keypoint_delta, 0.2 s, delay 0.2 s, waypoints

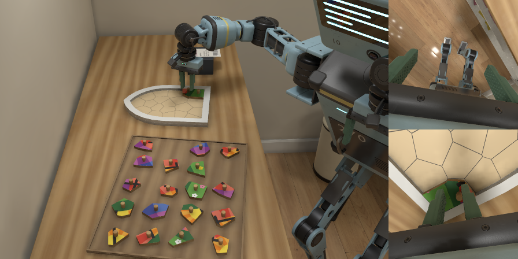R -32 853 1420, 0 100 0, -91 0 41, 27. L 395 626 752, 0 100 0, -66 0 75, 110. Base. Camera 915, 0 60 80, 100 1 0

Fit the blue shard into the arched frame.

R488498406496501494503500508 L500500500
